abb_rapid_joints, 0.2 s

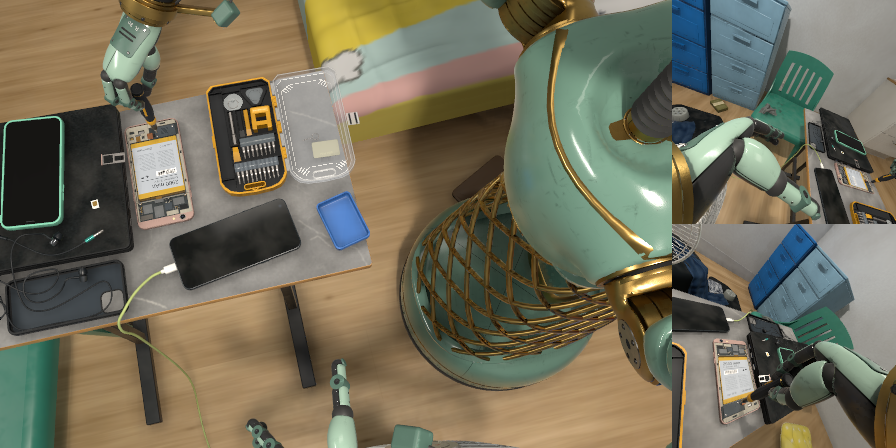R joints 114 43 56 60 -44 -47 -37, 543 -241 118, 10 2 -99, 80 60 10, 5, tips 12 31 104, 20 49 105, 5 47 105. L joints 170 22 -14 120 -109 30 150, 425 165 212, 19 -87 -45, -88 -35 32, 81, tips 13 10 103, 18 -89 104, 3 -89 105. Torso joints 418. Camera 398 200 853, -7 -29 -95, -97 22 0
T_ROB_R: MoveAbsJ [113.8,43.3,56.2,59.5,-44.5,-46.7,-37.5], vmax, fine, tool0;
T_ROB_R: g_MoveTo 4.9;
T_ROB_R: Set_thumb [12.2,30.5,104.2];
T_ROB_R: Set_index [20.0,48.7,105.0];
T_ROB_R: Set_middle [5.3,47.3,104.7];
T_ROB_L: MoveAbsJ [170.2,21.6,-14.3,119.6,-109.5,30.4,150.2], vmax, fine, tool0;
T_ROB_L: g_MoveTo 80.6;
T_ROB_L: Set_thumb [12.7,10.3,103.3];
T_ROB_L: Set_index [17.8,-89.0,104.3];
T_ROB_L: Set_middle [3.4,-89.5,105.3];
Set_torso [418.5];

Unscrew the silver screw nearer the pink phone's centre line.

T_ROB_R: MoveAbsJ [122.3,43.1,45.2,71.9,-56.7,-35.5,-9.2], vmax, fine, tool0;
T_ROB_R: g_MoveTo 0.0;
T_ROB_R: Set_thumb [13.2,40.2,101.1];
T_ROB_R: Set_index [18.6,42.8,102.9];
T_ROB_R: Set_middle [5.2,43.5,102.8];
T_ROB_L: MoveAbsJ [170.4,21.4,-14.4,119.6,-109.6,30.5,150.4], vmax, fine, tool0;
